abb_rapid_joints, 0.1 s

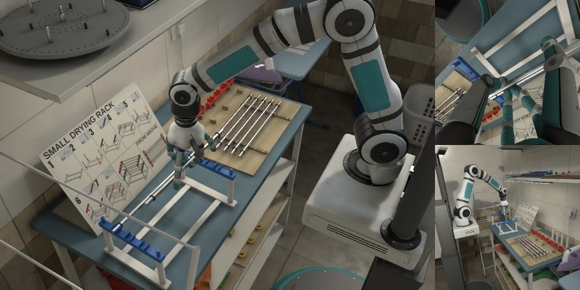R joints -24 18 109 0 52 27, 516 206 1074, 2 1 -100, 100 -4 2, 8, tips 0 -11 146, 89 -29 145, 6 10 146, -6 10 146, -89 -29 145. Torso joints 746. Base. Camera -2 918 1921, 38 -64 -67, -86 -51 0
MoveAbsJ [-24.3,17.8,109.0,-0.2,51.7,27.0], vmax, fine, tool0;
g_MoveTo 8.0;
Set_thumb [0.0,-11.5,146.1];
Set_index [89.3,-28.9,145.2];
Set_middle [6.5,10.5,145.7];
Set_ring [-6.5,10.4,146.3];
Set_little [-89.1,-29.1,145.0];
Set_torso [745.7];
Set_base [0.0,0.0,0.0];

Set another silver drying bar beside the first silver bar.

MoveAbsJ [-28.4,23.4,104.3,0.3,51.4,31.3], vmax, fine, tool0;
g_MoveTo 0.0;
Set_thumb [0.0,6.9,134.4];
Set_index [89.2,-28.8,145.3];
Set_middle [-1.9,-2.4,136.3];
Set_ring [1.7,-5.4,135.4];
Set_little [-88.8,-28.9,145.1];
Set_base [-0.2,0.2,0.0];
